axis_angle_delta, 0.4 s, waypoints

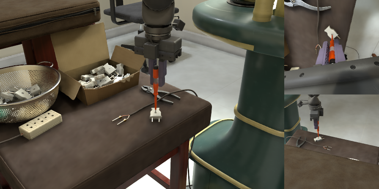R 84 384 111, 0 1 -100, -95 -30 0, 14. Camera -411 885 464, 65 -58 -49, -68 -74 -2

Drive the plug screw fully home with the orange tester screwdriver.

position: 0.1 -0.2 -0.1; rotation: -0.30 -0.01 -0.95 0.2; gripper: 0.5
